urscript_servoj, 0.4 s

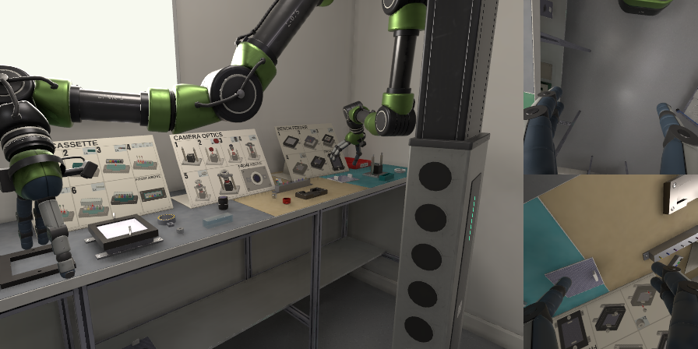R joints 42 -2 102 -21 -80 -98, 410 -503 119, 38 10 -92, 42 87 26, 112, tips 0 -65 145, 12 64 146, -12 64 146. L joints 65 32 64 -38 -110 -74, 253 741 165, 0 0 -100, -100 0 0, 126, tips 0 75 145, 12 -74 147, -12 -74 147. Torso joints 814. Base. Camera -284 863 379, 65 -73 -21, -75 -66 -1
servoj([0.7279, -0.0395, 1.7888, -0.3592, -1.3927, -1.7057]) # right
rq_move(29) # right
set_thumb([0.000, -0.065, 0.145]) # right
set_index([0.012, 0.064, 0.146]) # right
set_middle([-0.012, 0.064, 0.146]) # right
servoj([1.1339, 0.5516, 1.1095, -0.6674, -1.9189, -1.2861]) # left
rq_move(0) # left
set_thumb([0.000, 0.075, 0.145]) # left
set_index([0.012, -0.074, 0.147]) # left
set_middle([-0.012, -0.074, 0.147]) # left
set_torso([0.814])
set_base([0.000, 0.000, 0.0000])

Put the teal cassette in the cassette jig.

servoj([0.9244, 0.0909, 1.5992, -0.4039, -1.2094, -2.0558]) # right
rq_move(30) # right
set_base([0.000, 0.000, 0.0002])
